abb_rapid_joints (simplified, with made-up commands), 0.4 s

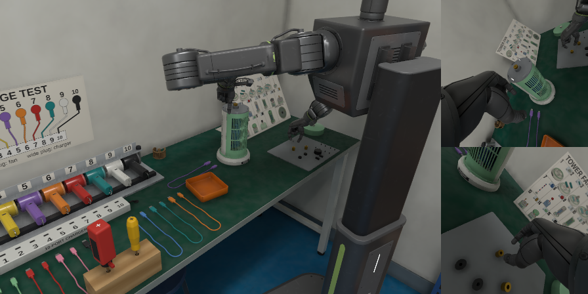R joints 55 46 -108 92 9 -27 73, 461 -179 861, -1 0 -100, 89 45 -1, 13, tips 13 21 104, 12 58 106, 5 36 62, -8 34 56, -18 33 50. L joints 72 73 -93 130 49 -47 41, 430 203 1096, 0 -2 -100, -86 50 -1, 23, tips 13 -15 104, 13 -64 105, 6 -37 62, -8 -33 55, -18 -33 50. Torso joints 917. Base. Camera -588 836 1582, 76 -45 -48, -50 -87 2
T_ROB_R: MoveAbsJ [54.6,46.2,-107.6,91.7,9.3,-27.4,73.4], v10, fine, tool0;
T_ROB_R: g_MoveTo 13.5;
T_ROB_R: Set_thumb [12.9,21.0,104.4];
T_ROB_R: Set_index [12.4,57.7,105.7];
T_ROB_R: Set_middle [5.5,36.5,62.3];
T_ROB_R: Set_ring [-8.3,34.0,55.6];
T_ROB_R: Set_little [-18.1,32.8,50.1];
T_ROB_L: MoveAbsJ [71.9,72.9,-92.6,130.4,49.5,-46.8,40.7], v10, fine, tool0;
T_ROB_L: g_MoveTo 23.1;
T_ROB_L: Set_thumb [12.5,-14.5,104.4];
T_ROB_L: Set_index [12.6,-64.0,105.2];
T_ROB_L: Set_middle [5.6,-36.6,62.1];
T_ROB_L: Set_ring [-8.4,-33.5,55.3];
T_ROB_L: Set_little [-17.9,-32.6,49.8];
Set_torso [916.8];
Set_base [0.0,0.0,0.0];

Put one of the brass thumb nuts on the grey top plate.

T_ROB_R: MoveAbsJ [48.6,42.7,-104.2,83.6,4.6,-23.4,75.3], v100, fine, tool0;
T_ROB_R: g_MoveTo 14.0;
T_ROB_R: Set_thumb [13.0,20.8,104.5];
T_ROB_R: Set_index [13.0,57.5,105.4];
T_ROB_R: Set_middle [5.4,37.2,62.5];
T_ROB_R: Set_ring [-8.3,34.0,55.2];
T_ROB_R: Set_little [-17.9,32.6,50.4];
T_ROB_L: g_MoveTo 23.4;
T_ROB_L: Set_thumb [12.4,-14.7,104.4];
T_ROB_L: Set_index [12.6,-64.4,105.0];
T_ROB_L: Set_middle [5.6,-36.9,61.8];
T_ROB_L: Set_ring [-8.4,-33.4,55.3];
T_ROB_L: Set_little [-17.4,-32.4,49.3];
Set_base [-0.1,-0.2,0.0];
